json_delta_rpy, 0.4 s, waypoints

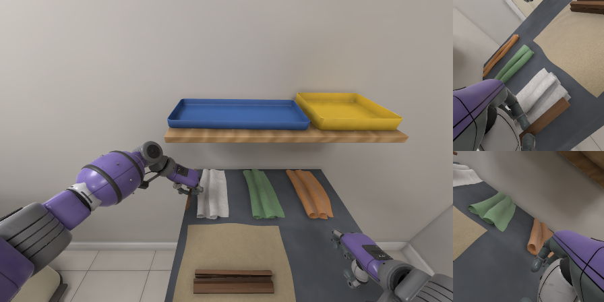R 382 -285 58, 18 0 -98, 98 1 18, 25, tips 16 19 106, 17 74 108, 6 43 74, -10 40 66. L 614 132 36, 17 0 -99, 0 100 0, 1, tips 18 -35 106, 19 -56 108, 7 -45 63, -10 -43 56. Base. Head 0 36. Camera 183 0 541, 81 0 -58, 0 -100 0

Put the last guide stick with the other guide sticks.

{"right": {"position": {"x": -0.2, "y": 0.3, "z": -0.1}, "thumb": {"thumb_x": -0.1, "thumb_y": -0.2, "thumb_z": 0.0}, "index": {"index_x": 0.0, "index_y": 0.1, "index_z": 0.0}, "middle": {"middle_x": 0.0, "middle_y": 0.0, "middle_z": 0.1}, "ring": {"ring_x": 0.0, "ring_y": 0.1, "ring_z": -0.8}}, "left": {"position": {"x": -120.6, "y": -42.3, "z": 17.3}, "rotation": {"roll": 0.0, "pitch": -0.1, "yaw": 8.5}, "grip": 0.00, "thumb": {"thumb_x": 0.7, "thumb_y": -4.9, "thumb_z": -2.2}, "index": {"index_x": 0.4, "index_y": 4.1, "index_z": -2.0}, "middle": {"middle_x": 0.0, "middle_y": 0.0, "middle_z": -0.1}, "ring": {"ring_x": 0.0, "ring_y": 0.0, "ring_z": -0.1}}, "base": {"forward": -0.1, "left": 0.1, "turn_left": 0.0}, "head": {"pan": 0.1, "tilt": 0.0}}
